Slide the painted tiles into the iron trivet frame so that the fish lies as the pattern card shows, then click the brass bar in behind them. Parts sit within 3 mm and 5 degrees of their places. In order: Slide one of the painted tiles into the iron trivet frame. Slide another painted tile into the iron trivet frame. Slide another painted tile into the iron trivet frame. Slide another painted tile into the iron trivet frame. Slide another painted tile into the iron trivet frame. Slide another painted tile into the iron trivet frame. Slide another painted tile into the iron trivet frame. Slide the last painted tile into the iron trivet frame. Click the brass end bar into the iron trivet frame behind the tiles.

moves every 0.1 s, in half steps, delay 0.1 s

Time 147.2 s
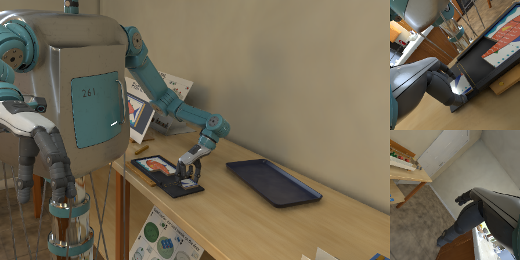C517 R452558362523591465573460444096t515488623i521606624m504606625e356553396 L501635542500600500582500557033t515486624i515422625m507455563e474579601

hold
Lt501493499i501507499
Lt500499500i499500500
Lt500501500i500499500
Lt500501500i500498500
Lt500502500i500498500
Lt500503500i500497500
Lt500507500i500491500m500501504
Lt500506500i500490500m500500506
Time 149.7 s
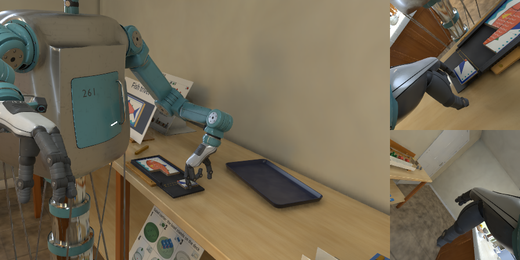C517 R452558362523591465573460444096t515488623i521606624m504606625e356553396 L512632540520597514579476556045t515494624i515412625m507456574e479578598

L488500523
L486500528
L479500534
L475500539
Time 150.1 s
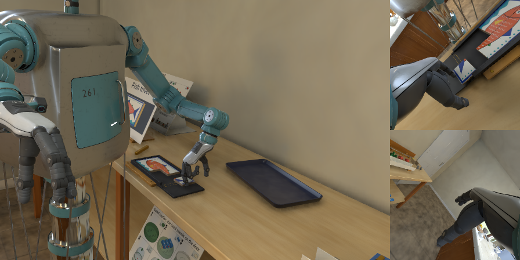C517 R452558362523591465573460444096t515488623i521606624m504606625e356553396 L509632545520597514579476556045t515494624i515412625m507456574e477576603

L476500537
L482500529
L489500518
L493500513
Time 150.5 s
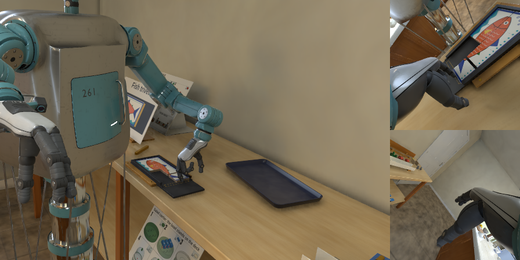C517 R452558362523591465573460444096t515488623i521606624m504606625e356553396 L504632552520597514579476556045t515494624i515412625m507456574e473573610

L497502509
L498500507e494502502
L500500506
hold
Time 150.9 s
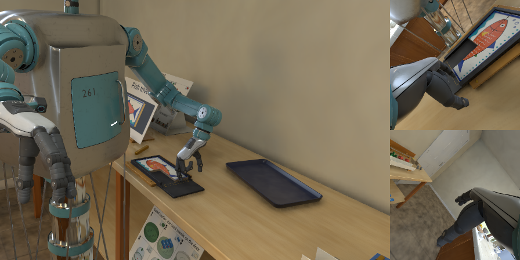C517 R452558362523591465573460444096t515488623i521606624m504606625e356553396 L503632554520597513579476556045t515494624i514412625m507456574e471572612

hold
hold
L499478498
L497456497499500498500i502501501
L478446503492502494500
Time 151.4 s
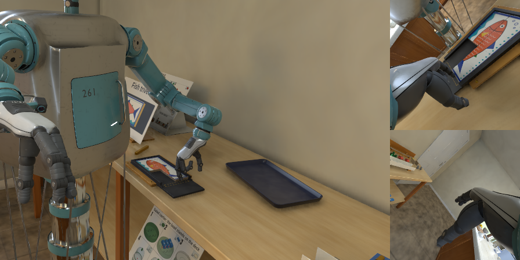C517 R452558362523591465573460444096t515488623i521606624m504606625e356553396 L503632554519597514579476556046t515494624i514411625m507456574e471572612

L451450511486502490500i500501500
L428462517483502486500i499500500e443448571
L416476518481504487500e429442569
L423486516484504490500e432446557
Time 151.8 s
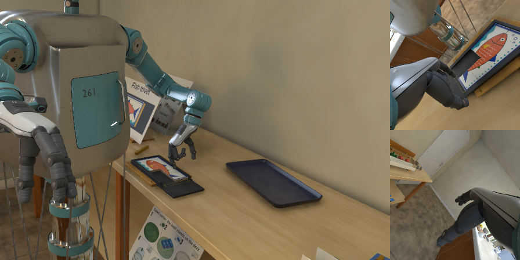C517 R452558362523591465573460444096t515488623i521606624m504606625e356553396 L497621555525596507578475557045t515494624i516413626m507456574e465563623

L437490514487502492500e439456540
L453494511492502494500e450472526
L465496509495502497500
hold
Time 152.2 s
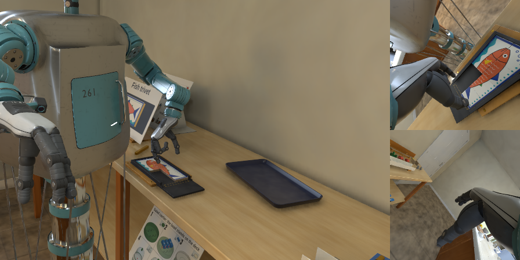C517 R452558362523591465573460444096t515488623i521606624m504606625e356553396 L481618558533594496577475558045t515494624i515412626m507456574e452554632

L494500502
hold
hold
B499500501
B494504505
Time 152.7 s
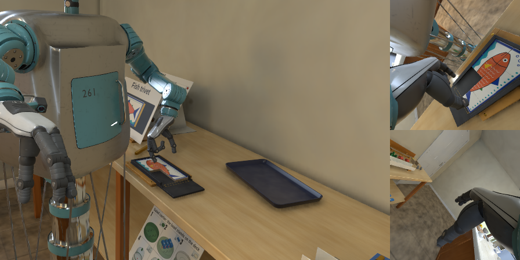C517 R452558362523591465573460444096t515488623i521606624m504606625e356553396 L479618559533594494578476558045t515494624i515412626m507456574e449553633

B485512514
B473520523
B463527531
B456532537
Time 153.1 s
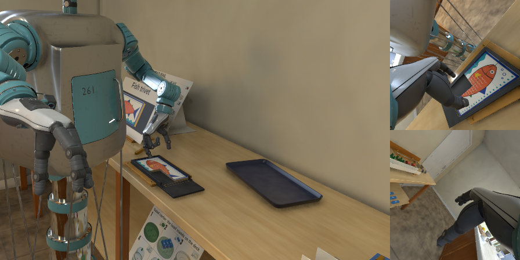C517 R455558373525591466576460448096t515488623i521606624m504606625e357553401 L471618571533594496574476562045t515494624i515412626m507456574e441553641

B452534541
B451534542
B454533540
B459530536
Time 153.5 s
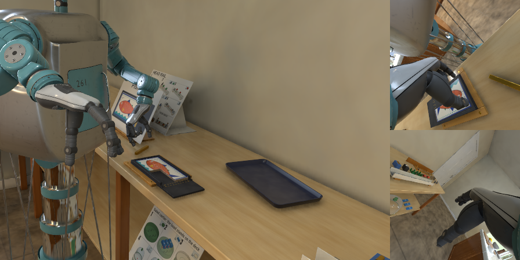C517 R458558403529591469581460458096t515488623i521606624m504606625e358553417 L449618601534594500566476571045t515494624i515412626m507456574e411553666

B465525530
B474518522
B486510512
L502500496 B495505505
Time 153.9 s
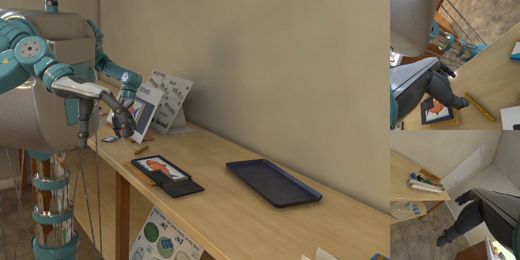C517 R458557422532591472584460465096t515488623i521606624m504606625e357553430 L434618619534594503560476576045t515494624i515412626m507456574e387553683

B494508507
B487518516
B477529526
B469538533
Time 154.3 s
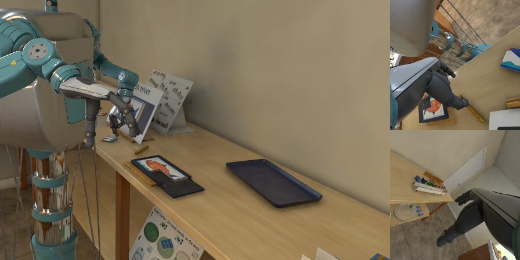C517 R461558431532591474586460468096t515488623i521606624m504606625e358553434 L428617627533594505557476579045t515494624i515412626m507456574e380553688

B464544538
B462546541
B462546541
B465544539
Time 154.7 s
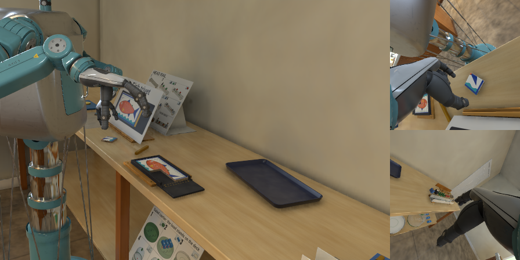C517 R461558464535591477589460479096t515488623i521606624m504606625e360553453 L406618654533594508547476585045t515494624i515412626m507456574e353553708

B469538534
B475530528
B483521519
B492511510
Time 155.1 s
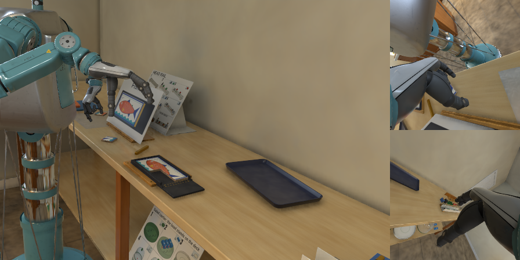C517 R459557491538591481591460488096t515488623i521606624m504606625e359553471 L385618675532594511538476589045t515494624i515412626m507456574e325553723

B497506505
B496512509
B490525518
B484537527
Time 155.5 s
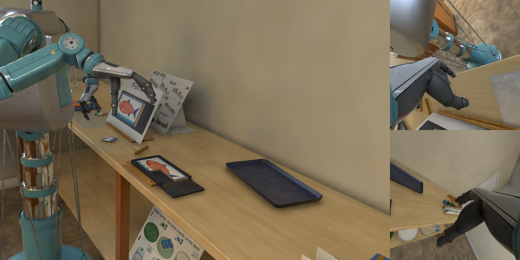C517 R461559497538591482591460490096t515488623i521606624m504606625e360553476 L381617679531594513536476590045t515494624i515412626m507456574e318553727

B480547533
B478553538
B476555540
B476554540
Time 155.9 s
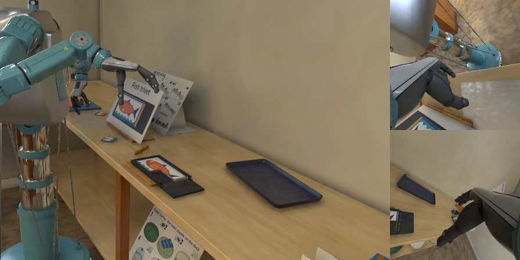C517 R459558527540591486592460498096t515488623i521606624m504606625e362553497 L363618700530594515528476593045t515494624i515412626m507456574e296553743

B478551538
B481545533
B485536526
B489524518
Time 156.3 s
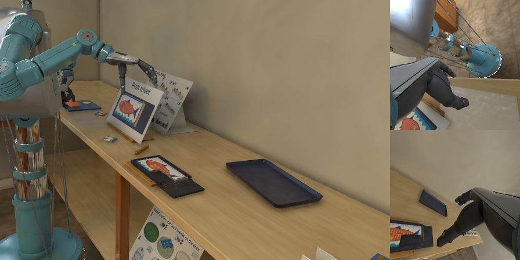C517 R453557565541591490591460510096t515488623i521606624m504606625e361553521 L337618725528594519516476596045t515494624i515412626m507456574e267553757

B495512509
hold
hold
hold
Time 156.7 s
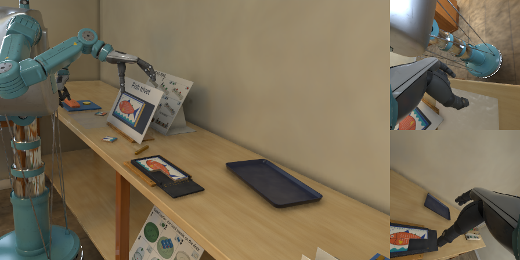C517 R452557572542591492591460512096t515488623i521606624m504606625e360553528 L331618730528594520513476596045t515494624i515412626m507456574e258553761

hold
hold
hold
hold
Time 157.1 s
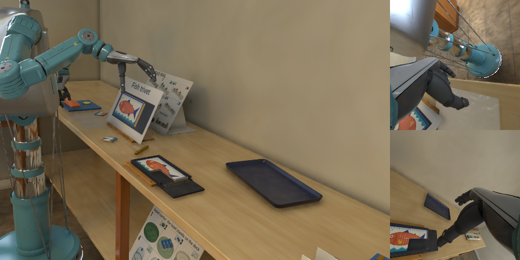C517 R452558572541591492591460512096t515488623i521606624m504606625e360553528 L332618729528594520513476596045t515494624i515412626m507456574e258553761

hold
hold
L519502516498500499500
L540504532495502497500
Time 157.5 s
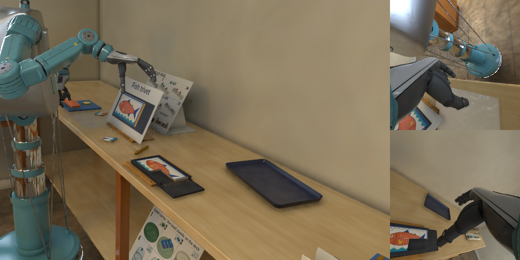C517 R452558572541591492591460512096t515488623i521606624m504606625e360553528 L332618729528594519513476596045t515494624i515412626m507456574e258553761

L558506548491502495500
L571508559489502494500e551522520
L580510567489502492500e558532514
L584510568487504491500e563538508
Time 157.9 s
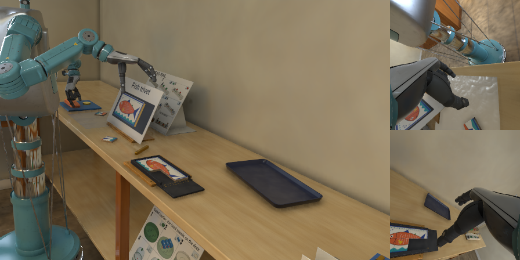C517 R452558572541591492591460512096t515488623i521606624m504606625e360553528 L345619740531594513514482597045t515494624i515412626m507456574e267556765

L579512568485504490500
L573514563483504489500
L563516553483504489500
L551516545487504491500
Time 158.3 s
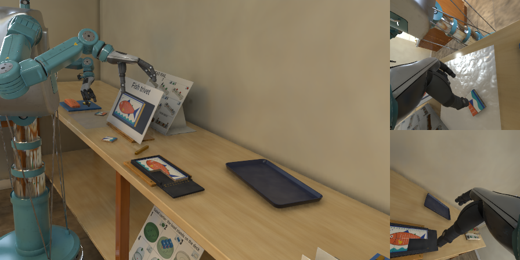C517 R452558572541591492591460512096t515488623i521606624m504606625e360553528 L360621752537593502516492598045t515494624i515412626m507456574e281564766

L533518531489502494500
L519518516495500497500
L508514506
hold
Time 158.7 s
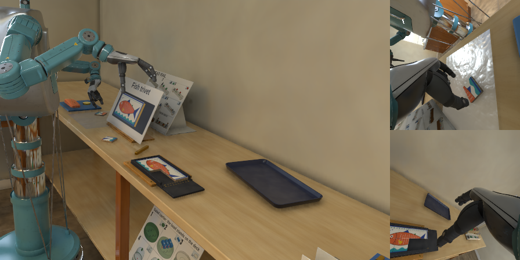C517 R452558572541591492591460512096t515488623i521606624m504606625e360553528 L368625759541591493518500598045t515494624i515412626m507456574e290569765

hold
L499502502
hold
L500500500
hold
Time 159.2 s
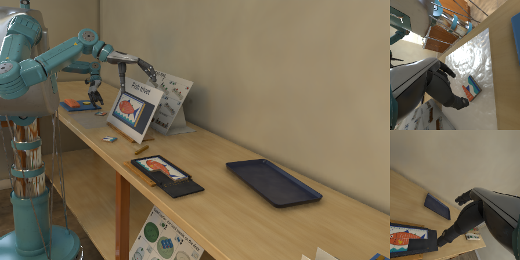C517 R452558572541591492591460512096t515488623i521606624m504606625e360553528 L368626759541591494518499598045t515494624i515412626m507456574e291569765

hold
L504518500
L507536499
L507544499
L506542501500502500500
